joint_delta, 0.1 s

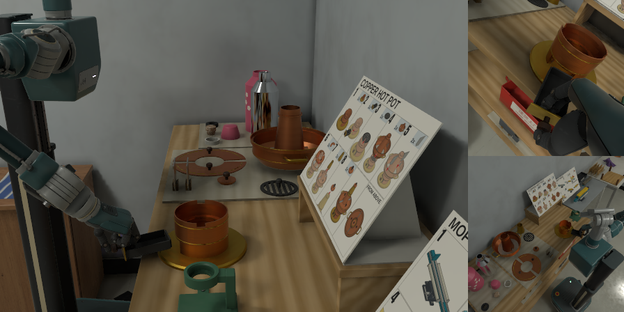R joints 57 99 -105 110 139 -19 -66, 301 -367 43, -12 19 -98, 87 49 -1, 21, tips 15 30 124, 24 66 125, 6 66 125, -10 43 56, -22 42 51. Torso joints 735. Base. Camera 714 -1317 623, -13 93 -34, 99 13 -1

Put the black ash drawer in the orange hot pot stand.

R500500501501500501501485t502526491i498485495m500484493r500500500l500500500 B500500500
